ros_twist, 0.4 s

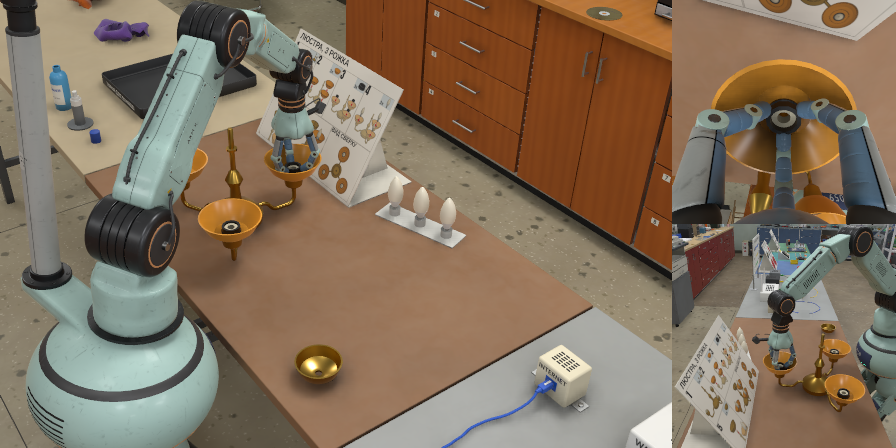R 523 186 107, -1 1 -100, -49 -87 0, 32, tips 0 -24 146, 21 12 146, -21 12 146. Base. Camera -629 -1047 1150, 59 56 -58, 69 -72 0

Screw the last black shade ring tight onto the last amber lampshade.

twist: {linear: {x: 0.000, y: 0.000, z: -0.001}, angular: {x: 0.00, y: 0.00, z: -0.89}}
gripper: {position: 0.017}
thumb: {thumb_x: 0.000, thumb_y: 0.000, thumb_z: 0.000}
index: {index_x: 0.000, index_y: 0.000, index_z: 0.000}
middle: {middle_x: 0.000, middle_y: 0.000, middle_z: 0.000}
cmd_vel: {linear: {x: 0.000, y: 0.000}, angular: {z: 0.000}}
